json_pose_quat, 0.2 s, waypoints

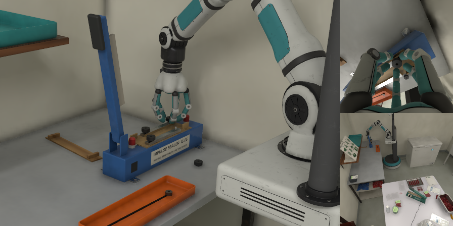R 616 -163 900, 0 0 -100, -100 -3 0, 35, tips 0 -25 146, 24 -8 145, 15 21 146, -14 20 146, -23 -8 146. Base. Camera -454 1107 1498, 61 -72 -33, -75 -66 5
{"arm": {"position": [0.616, -0.163, 0.900], "rotation": [0.001, 0.719, -0.695, 0.001], "gripper": 0.035, "thumb": [0.000, -0.025, 0.146], "index": [0.024, -0.008, 0.145], "middle": [0.015, 0.021, 0.146], "ring": [-0.014, 0.020, 0.146], "little": [-0.023, -0.008, 0.146]}, "base": [0.000, 0.000, 0.000]}

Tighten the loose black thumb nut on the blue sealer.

{"arm": {"position": [0.617, -0.163, 0.900], "rotation": [0.001, 0.852, -0.523, 0.001], "gripper": 0.037, "thumb": [0.000, -0.026, 0.146], "index": [0.025, -0.008, 0.146], "middle": [0.016, 0.021, 0.147], "ring": [-0.015, 0.021, 0.146], "little": [-0.025, -0.008, 0.146]}}
